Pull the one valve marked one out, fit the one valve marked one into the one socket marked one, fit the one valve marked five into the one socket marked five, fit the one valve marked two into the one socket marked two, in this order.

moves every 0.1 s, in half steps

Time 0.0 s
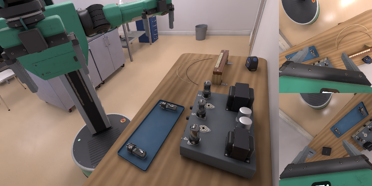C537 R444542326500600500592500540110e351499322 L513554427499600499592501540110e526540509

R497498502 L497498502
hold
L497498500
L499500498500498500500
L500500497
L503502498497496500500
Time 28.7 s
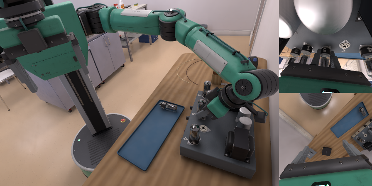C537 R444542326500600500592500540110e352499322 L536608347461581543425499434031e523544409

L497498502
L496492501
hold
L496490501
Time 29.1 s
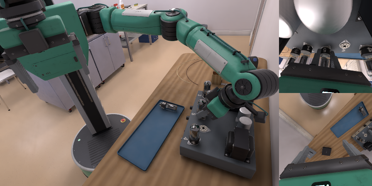C537 R444542326500600500592500540110e351499322 L536608347461582543425499434031e524544410

hold
hold
L496494501
L496496501500498500511
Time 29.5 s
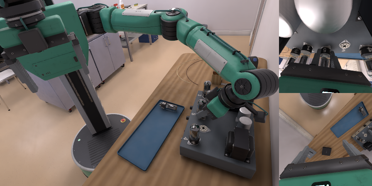C537 R444542326500600500592500540110e351499322 L536608347461582543425499434034e524544410

hold
L498500501
hold
hold
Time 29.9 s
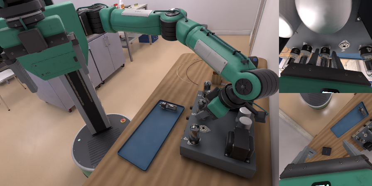C537 R444542326500600500592500540110e351499322 L536608347461582542425499434042e524544410

hold
hold
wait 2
L502476496
L509452489
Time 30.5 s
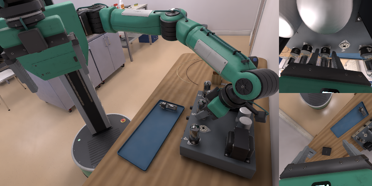C537 R444542326500600500592500540110e351499322 L536607347461582542425499433042e524544410

L516426481e477470462
L518414477500498497500e470454452
Re504504499 L514414482504480485500e482446471
L506430491509460471500e500450500
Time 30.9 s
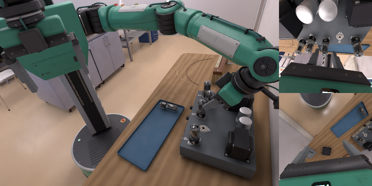C537 R444542326500600500592500540110e351499322 L540591342462583541429502430042e521534404

L497454510512444462500
L489472518513436456500
L482486526510430456500
L477492526509428459500e527472562
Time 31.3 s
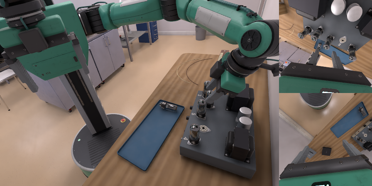C537 R444542327500600500592500540110e351499322 L539584345471590533470525408042e528526416

L474498529506426461500
L472502530505426462500
L472506533504426465500
L471508536501424467500e516488553
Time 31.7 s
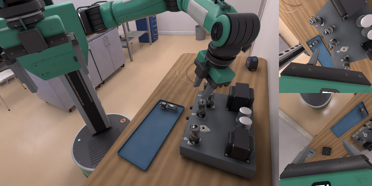C537 R444542326500600501592500540110e351499322 L534585351482595524528528408042e533522431

L470512534499422468500e513488552
L470514534496422471500e512492553
L469516535494422472500e510496552
L470518537493422473500
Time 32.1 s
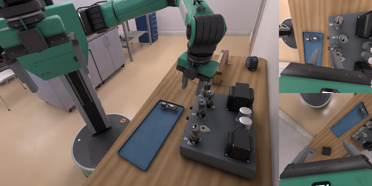C537 R444542326500600501592500540110e351499322 L528589358492599514577515438042e536520443

L470520537491422477500
L470526537488420479500
L470528534486420481500e505506541
L470530534484420482500
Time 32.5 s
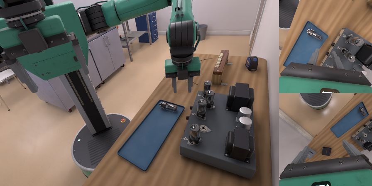C537 R444542326500600500592500540110e351499322 L523594365503600504599497490042e537521454

L472532533481420484500
L472538533478420486500
L474542532476422488500
L477546529476424490500e501518519
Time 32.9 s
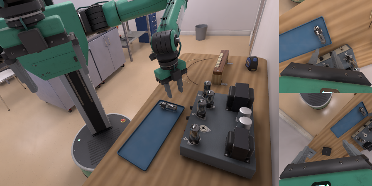C537 R444542326500600500592500540110e351499322 L518602371515599494588490546042e538525461

L479548522475430493500e501518512
L485548516478438496500e502518506
L490542510482454499500
L495532506486468498500
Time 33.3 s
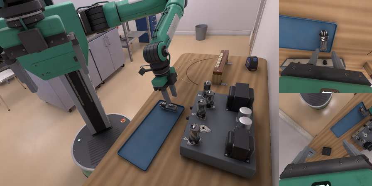C537 R444542326500600500592500540110e351499322 L515613375522597486560498580042e538529463

L496518505492482499500
hold
L497498500
hold
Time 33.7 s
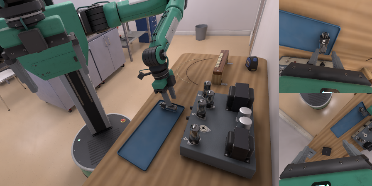C537 R444542326500600500592500540110e351499322 L515615375524596484553500585042e538530464

L497498500503500500500
L497496500510500503500
L496496495519498506500
L493496487531498509500
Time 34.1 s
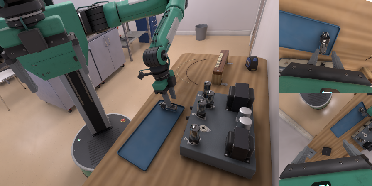C537 R444542326500600500592500540110e351499322 L515615375522597491553496585042e538529460

L490496483540496511500
L489506485542496514500e487484401
L493518493539496513500e485494412
L497528502526498508500
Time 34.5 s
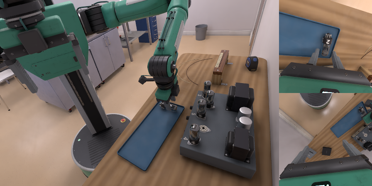C537 R444542326500600500592500540110e351499322 L513617372513597520552477582042e536526442

L500534510
L503528510
L501520509499500498460
L500508503500500500460
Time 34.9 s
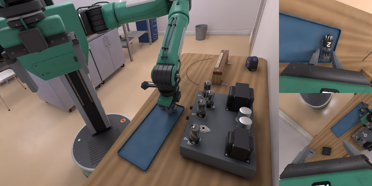C537 R444542327500600500592500540110e351499322 L514623373511596524552474581028e536529439

L498502501500500500472
hold
hold
hold
L497492500498502501500
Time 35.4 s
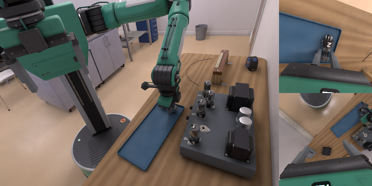C537 R444542326500600500592500540110e351499322 L514623373511596524552473581027e536529439

L497482500500508503500
L492476496500522510500
L486474491501538519500
L477478482500554527500
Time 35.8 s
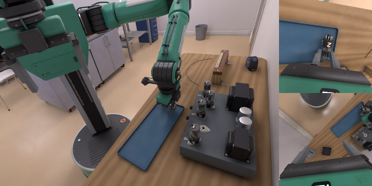C537 R444542326500600500592500540110e351499322 L513620372508597523566478572027e536529441

L471482477500564530500e497498485
L468490474497568530500e496500481
L469492471494568532500e496504481
L467496472492568530500
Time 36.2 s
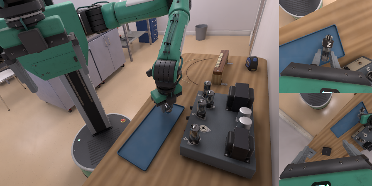C537 R444542326500600500592500540110e351499322 L507618367496598520594497533027e536529438

L467498472490568530500
L467504472487570529500
L468508474486568528500
L473512480486560525500e495518479
